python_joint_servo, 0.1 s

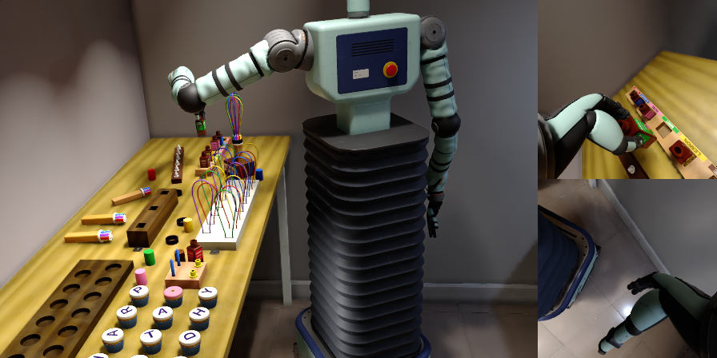R joints -11 13 0 46 34 -51 17, 56 -335 555, -67 24 -70, 64 -27 -72, 81, tips 13 -10 103, 18 89 104, 3 90 105. L joints 18 63 -14 88 100 -73 2, 465 416 983, -10 -5 -99, -89 45 7, 24, tips 13 -20 104, 17 -57 105, 4 -57 105. Torso joints 369. Base. Camera -1622 820 1588, 89 -28 -37, -32 -94 -6
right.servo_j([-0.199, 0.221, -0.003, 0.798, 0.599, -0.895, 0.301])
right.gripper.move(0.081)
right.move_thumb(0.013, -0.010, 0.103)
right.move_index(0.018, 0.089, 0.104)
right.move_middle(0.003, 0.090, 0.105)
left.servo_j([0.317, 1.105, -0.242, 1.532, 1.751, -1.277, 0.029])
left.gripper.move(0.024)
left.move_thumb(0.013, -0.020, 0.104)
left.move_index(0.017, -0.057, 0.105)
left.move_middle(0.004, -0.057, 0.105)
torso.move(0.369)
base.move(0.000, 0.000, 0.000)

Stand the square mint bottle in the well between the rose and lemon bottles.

right.servo_j([-0.201, 0.221, -0.003, 0.801, 0.598, -0.895, 0.302])
left.servo_j([0.371, 1.013, -0.320, 1.437, 1.728, -1.285, 0.029])
left.gripper.move(0.010)
left.move_thumb(0.015, -0.037, 0.099)
left.move_index(0.017, -0.044, 0.101)
left.move_middle(0.004, -0.051, 0.103)
